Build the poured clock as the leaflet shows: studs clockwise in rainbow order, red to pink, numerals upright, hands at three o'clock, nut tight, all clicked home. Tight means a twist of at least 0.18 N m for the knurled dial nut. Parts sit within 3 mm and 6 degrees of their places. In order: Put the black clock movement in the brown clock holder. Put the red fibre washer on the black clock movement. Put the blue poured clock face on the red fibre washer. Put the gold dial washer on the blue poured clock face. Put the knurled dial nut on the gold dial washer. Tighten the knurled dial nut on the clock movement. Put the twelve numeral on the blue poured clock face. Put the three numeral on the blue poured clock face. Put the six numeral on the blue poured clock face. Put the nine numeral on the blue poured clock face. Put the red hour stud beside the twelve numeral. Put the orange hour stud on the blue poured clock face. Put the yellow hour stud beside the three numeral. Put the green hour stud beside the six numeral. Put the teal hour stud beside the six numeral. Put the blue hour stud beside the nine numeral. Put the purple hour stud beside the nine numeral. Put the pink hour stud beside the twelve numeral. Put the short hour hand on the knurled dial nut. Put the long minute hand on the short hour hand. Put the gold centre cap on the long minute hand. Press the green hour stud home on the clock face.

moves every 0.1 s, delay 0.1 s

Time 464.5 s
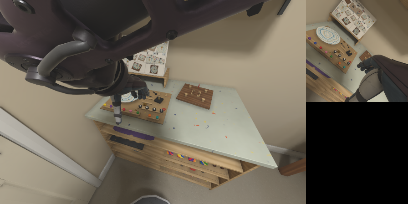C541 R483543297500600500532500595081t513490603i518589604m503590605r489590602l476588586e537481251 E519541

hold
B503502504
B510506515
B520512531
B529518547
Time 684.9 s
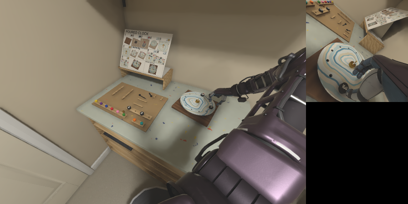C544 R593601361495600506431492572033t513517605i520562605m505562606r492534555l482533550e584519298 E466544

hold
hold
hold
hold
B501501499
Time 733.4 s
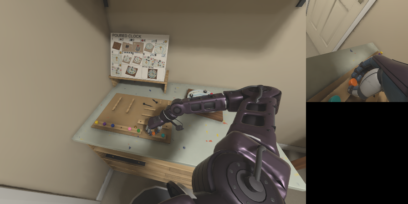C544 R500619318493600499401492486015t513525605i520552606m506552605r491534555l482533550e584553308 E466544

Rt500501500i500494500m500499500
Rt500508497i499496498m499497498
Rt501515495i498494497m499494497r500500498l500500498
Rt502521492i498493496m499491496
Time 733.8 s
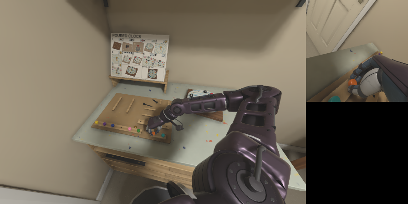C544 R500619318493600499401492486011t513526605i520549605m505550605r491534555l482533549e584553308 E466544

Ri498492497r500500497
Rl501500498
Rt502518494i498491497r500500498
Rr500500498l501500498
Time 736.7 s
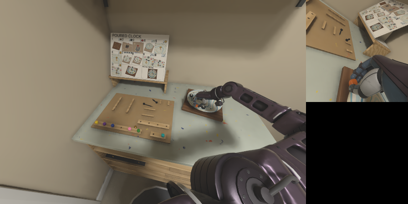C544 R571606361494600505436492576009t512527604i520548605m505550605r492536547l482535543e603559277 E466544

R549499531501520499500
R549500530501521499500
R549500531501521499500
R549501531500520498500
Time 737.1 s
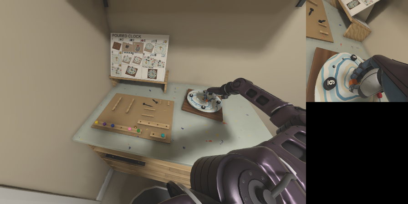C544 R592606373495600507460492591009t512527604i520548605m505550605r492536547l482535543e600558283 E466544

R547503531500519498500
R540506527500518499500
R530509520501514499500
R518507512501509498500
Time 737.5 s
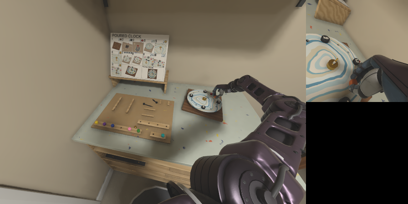C544 R608609383497600507482493598009t512527604i520548605m505550605r492536547l482535543e594555295 E466544

R508503506501505498500
hold
hold
Rt503517494m500490495
hold
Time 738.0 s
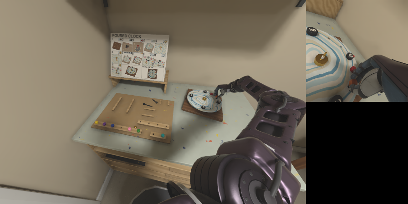C544 R611610384499600508486492599009t512527604i520548605m505550605r492536547l482535543e592554298 E466544

hold
R497498498
hold
R498498497
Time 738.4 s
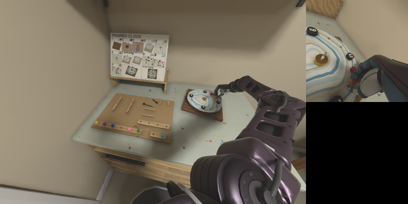C544 R611610384499600508486492599009t513527604i520548605m505550605r492536547l482535543e593554298 E466544

hold
hold
hold
R499501499t502523491i497489496m499489494
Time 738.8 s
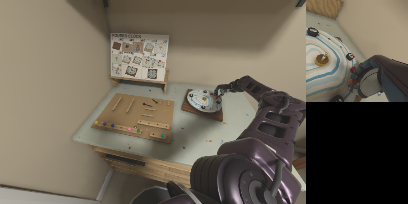C544 R611610384499600508486492599009t513527604i520548605m505550605r492536547l482535543e593554297 E466544

R501503499t502524490i497488495m499488494
R501503499
R499502499t502517494i499491497m500491496r499501499
hold
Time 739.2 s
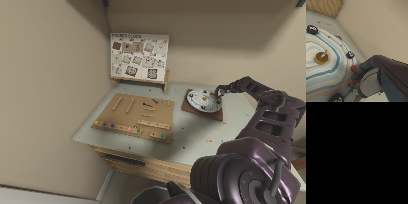C544 R611612384499600508486492599009t512527604i520548605m504550605r492536547l482535543e592554299 E466544

hold
Rt501517494
hold
Rt501519493i497491496
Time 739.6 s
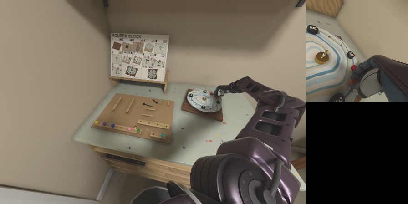C544 R611612384499600508486492599009t512527604i521548605m504549605r491536547l482535543e592554299 E466544

R499500499
R499502498t502520493m500490495
R499504498500500499500
R499506499t502518494i499492497m501491496
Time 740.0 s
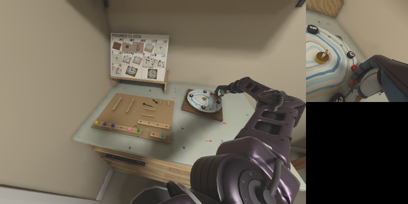C544 R612612384499600508486492599009t512527604i519548605m504549605r491536547l482535543e592554299 E466544

R499507499t502520492i499491496m500490495
R499508499t503523491i498490496m500489495
R499510499t503525489i498489495m499488494
R499510499t503525490
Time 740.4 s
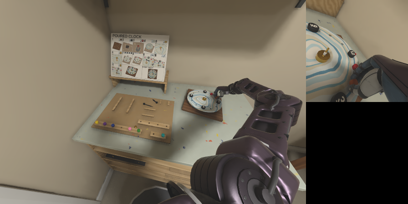C544 R612614385499600508486492599009t512527604i520547605m505549605r491536547l482535543e591554301 E466544

R499501501500500500500i498490496m500489495
R499500501t504524490
hold
hold
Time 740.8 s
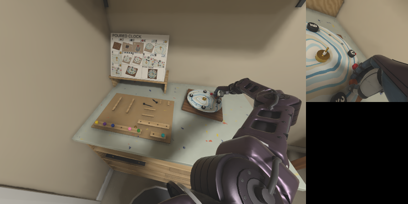C544 R612613385499600508486492599009t512527604i520548605m505550605r491536547l482535543e591554300 E466544

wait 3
R498500500
hold
hold
Rt503523491i498491496m500490495
Rt501511497i499496499m500495498
Rt500499500i500501500m500501500
Rt500497500i500503500m499502500
Rt500496500i500505500m500504500
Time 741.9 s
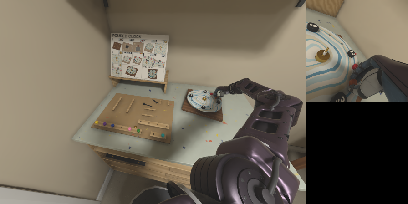C544 R612613385499600508486492599012t512525604i520549605m505551605r491536547l482535543e591554300 E466544

R499500499t500493500i500509500m500508500r500500501l500499501
Rt501493500r500498505l500498504
Rm500504500r500499504l500499503
Rt501494500r500498506l501499505
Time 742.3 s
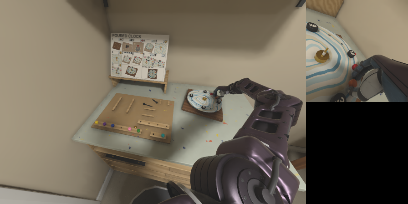C544 R612613385499600508486492599024t512521604i520558605m505558605r491535551l481534546e591554300 E466544

R498496498t501495501
R497491497r500499504l501499503
R487485494500498500500t500499501
R473479491500496500500t500503500l500500501
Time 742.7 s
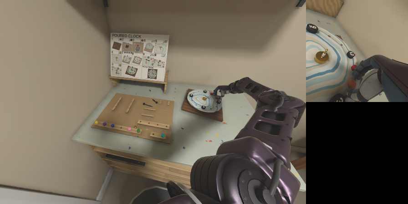C544 R610611384499600508485492599029t513517605i521558605m505558605r491534555l482533549e593554297 E466544

R458480488500495500500l500500501
R448486486500495500500
R442493485500495500500
R441497485500494500500t499501500
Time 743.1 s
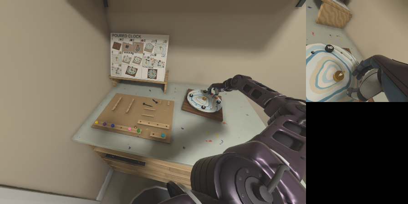C544 R592605379499600508479492597026t513520604i521558605m505558605r491534555l482533550e599555287 E466544

R440499485500494500500
R440500485499494500500
R440501485499494501500
R440501485499494501500
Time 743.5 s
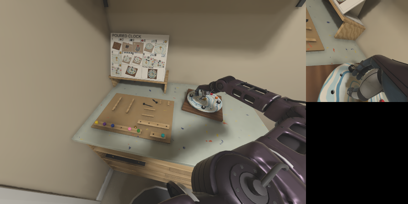C544 R569605373499600508471492595025t512520604i521558605m505558605r491534555l482533550e600553286 E466544

R440500485500493501500
R441500485500494500500
R441500485500494500500
R441500485499494500500
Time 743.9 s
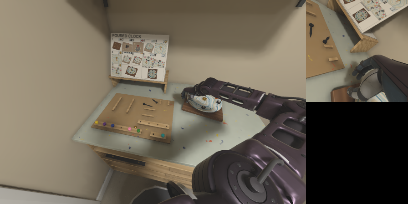C544 R545605368498600508463492593025t512521604i521558605m505558605r491534555l482533550e597552291 E466544

R441500485499494501500
R441500486500494501500
R442500486500494500500
R441500485500494500500
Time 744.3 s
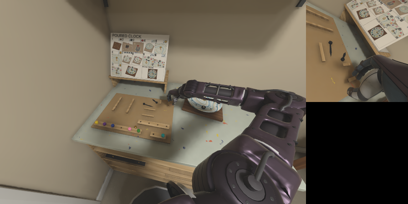C544 R522605362497600507456492589025t512521604i521558605m505558605r491534555l482533550e590551302 E466544

R442500485500494500500e471497532
R441500485500494500500
R441500485500494500500
R441501485500494500500
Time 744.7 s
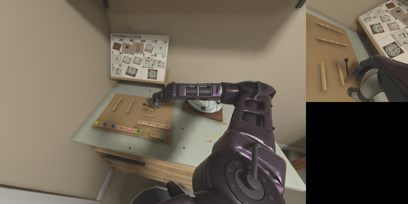C544 R496606355497600507448492585025t512521604i521558605m505558605r491534555l482533550e577551315 E466544

R442500485500494501500
R442499485500494501500
R441500484500494500500
R441500484500494500500
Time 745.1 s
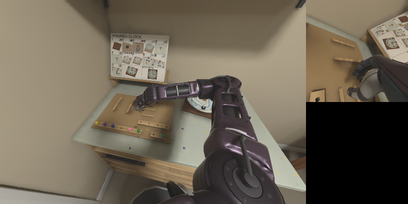C544 R476606350496600506442492581025t512521604i521558605m505558605r491534555l482533550e558553325 E466544

R441500484500494500500
R442499485500494500500
R442499485500494500500
R442500484501494501500
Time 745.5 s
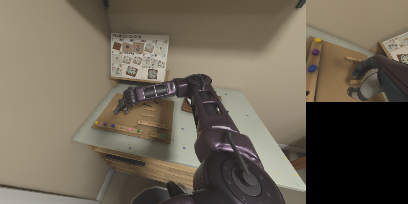C544 R453606345496600505435493576025t512521604i521558605m505558605r491534555l482533550e537555330 E466544

R442501484501494501500e442482501
R443502485501494501500e443482497
R443503486501494500500e446491493
R445508485500495500500
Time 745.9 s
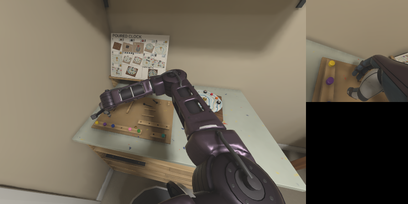C544 R430606339495600506429493570025t512521604i521558605m505558605r491534555l482533550e515550330 E466544

R456512488500495501500
R470516491500496501500
R485514495
hold
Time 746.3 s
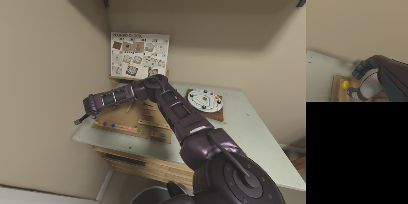C544 R416612335495600505426493567025t512521604i521558605m505558605r491534555l482533550e502554326 E466544

hold
hold
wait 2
R501500499
R502500499
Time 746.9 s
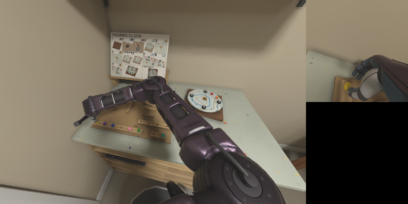C544 R416612335494600505426492567025t512521604i521558605m505558605r491534555l482533550e502555326 E466544

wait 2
R500500499
hold
R500501499
R498508501
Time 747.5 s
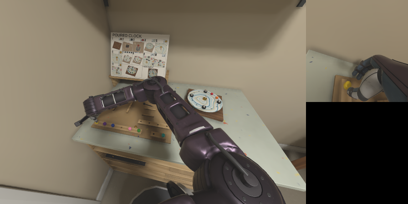C544 R417612336494600505426492567025t512521604i521558605m505558605r491534555l482533550e502555326 E466544

R497515502
R498518501
R500514499
R500507499
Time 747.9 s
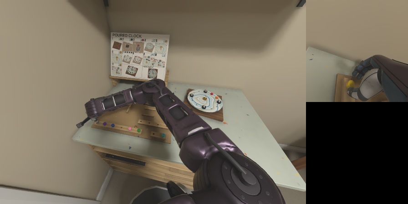C544 R416618337495600505426493567025t512521604i521558605m505558605r491534555l482533550e502559325 E466544

hold
hold
R500501499t500505500i499496500m500495500
hold
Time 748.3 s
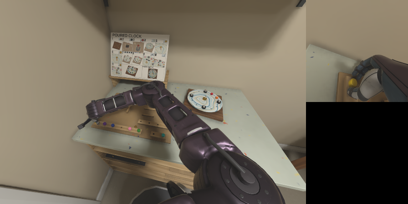C544 R416619337495600505426493567024t512521604i520557605m505557605r491534555l482533550e501559325 E466544

Rm500495500
Rt500505500i500496500m500495500
Rt500505500m500495500
Rt500505500i500496501m500495500
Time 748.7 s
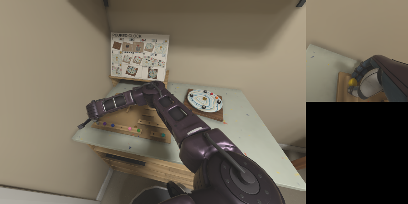C544 R416619337495600505426493567014t512525605i520552605m505551606r491534555l482533550e501559325 E466544

Rt501506500i500496501m500499500
Rt500502499i500495500
Rt501504499i500498499m500498499
Rt501511497i499495498m500494498r500500499l500500499
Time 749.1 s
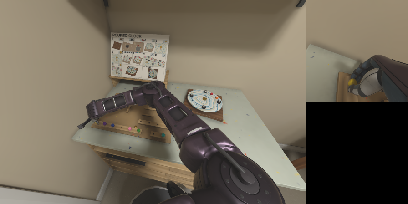C544 R416619337494600505426493567013t512525605i520550606m505551606r491534555l482533550e501559325 E466544

Rt502518494i498493497m500491496r500500497l501500498
Rt502522492i498491496m500490495
Rl501500498
Rt502520493r500500498l501500498
